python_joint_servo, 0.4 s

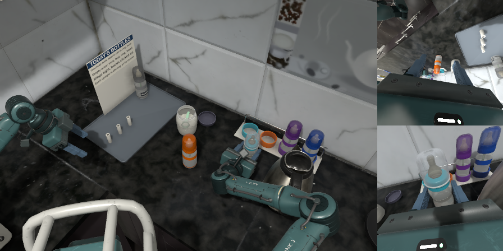R joints 95 45 -119 105 12 -86 -66, 603 -319 107, 81 -52 -26, -53 -85 1, 52. L joints 97 55 -72 91 113 -89 -35, 496 220 253, 12 -49 -86, 97 24 0, 66. Torso joints 354. Base. Camera -40 -153 998, 64 5 -77, 5 -100 -2
right.servo_j([1.662, 0.786, -2.075, 1.839, 0.202, -1.498, -1.145])
right.gripper.move(0.052)
left.servo_j([1.694, 0.959, -1.250, 1.581, 1.974, -1.561, -0.616])
left.gripper.move(0.066)
torso.move(0.354)
base.move(0.000, 0.000, 0.000)

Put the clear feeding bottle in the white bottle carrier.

right.servo_j([1.641, 0.581, -2.040, 1.370, 0.309, -1.260, -1.229])
right.gripper.move(0.044)
left.servo_j([1.696, 0.959, -1.249, 1.580, 1.975, -1.563, -0.614])
torso.move(0.352)
